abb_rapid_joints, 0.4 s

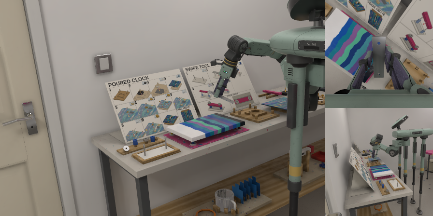R joints 36 111 -53 132 -72 91 57, 514 238 163, 32 27 -91, 72 -69 6, 31. Torso joints 581. Base. Camera -850 1030 539, 90 -33 -26, -37 -93 -9
MoveAbsJ [35.6,110.5,-52.9,131.5,-72.3,91.0,57.4], vmax, fine, tool0;
g_MoveTo 30.9;
Set_torso [581.0];
Set_base [0.0,0.0,0.0];

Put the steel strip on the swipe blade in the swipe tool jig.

MoveAbsJ [35.4,110.6,-53.0,131.4,-72.3,90.9,57.5], vmax, fine, tool0;
g_MoveTo 21.5;
Set_base [-3.2,21.8,3.8];
